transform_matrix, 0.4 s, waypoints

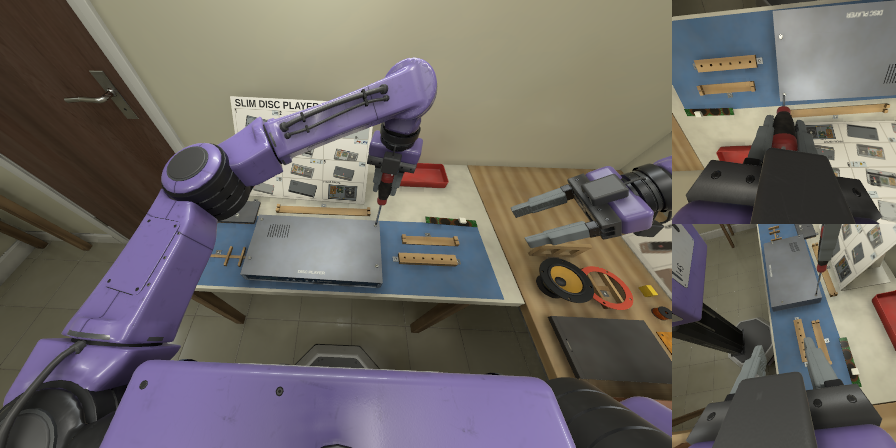R 361 -332 259, 2 71 -71, 100 -3 0, 55. L 494 -99 210, 0 0 -100, 27 96 0, 30. Base. Head 2 55. Camera 122 2 590, 57 2 -82, 4 -100 0
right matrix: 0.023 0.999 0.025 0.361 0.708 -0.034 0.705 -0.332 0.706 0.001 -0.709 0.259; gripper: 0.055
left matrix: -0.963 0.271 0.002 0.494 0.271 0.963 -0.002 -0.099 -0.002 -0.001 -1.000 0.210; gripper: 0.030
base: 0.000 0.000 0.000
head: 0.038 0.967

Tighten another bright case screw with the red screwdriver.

right matrix: 0.023 0.999 0.025 0.361 0.708 -0.034 0.705 -0.332 0.705 0.001 -0.709 0.259
left matrix: -0.609 -0.793 0.004 0.495 -0.793 0.609 -0.006 -0.102 0.002 -0.007 -1.000 0.211; gripper: 0.021
